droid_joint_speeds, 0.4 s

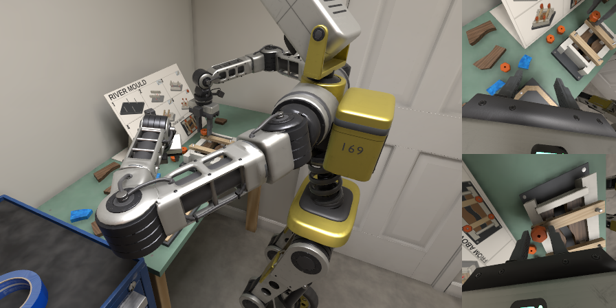R joints 88 33 -97 92 -92 81 154, 473 -136 80, 0 0 -100, -100 8 0, 38. L joints 72 66 -79 126 -105 54 10, 427 156 135, 38 -45 -81, -77 -64 0, 65. Torso joints 451. Base. Camera -71 671 614, 39 -74 -55, -88 -48 2

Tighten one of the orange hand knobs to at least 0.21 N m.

[-0.01, 0.00, 0.01, 0.00, 0.00, 0.00, -1.36, 0.66, 0.00, 0.00, 0.00, 0.00, 0.00, 0.00, 0.00, 0.41, 0.000, 0.000, 0.000, 0.000]
